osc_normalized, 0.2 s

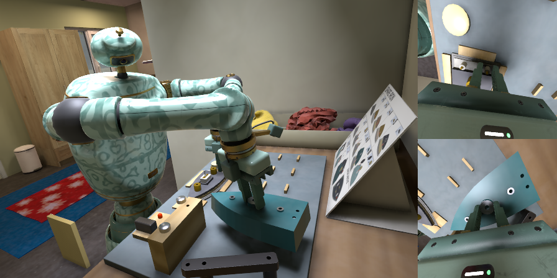R 664 -226 925, 10 14 -99, 87 -49 1, 29. L 465 43 846, -1 0 -100, 100 -1 -1, 21. Base. Camera 824 -659 1226, -48 82 -31, 88 46 -13

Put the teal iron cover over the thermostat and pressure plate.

[-0.222, 0.185, 0.096, 0.007, 0.007, 0.104, 0.63, 0.000, 0.000, 0.000, 0.000, 0.000, 0.000, 0.61, 0.000, 0.000, 0.000]
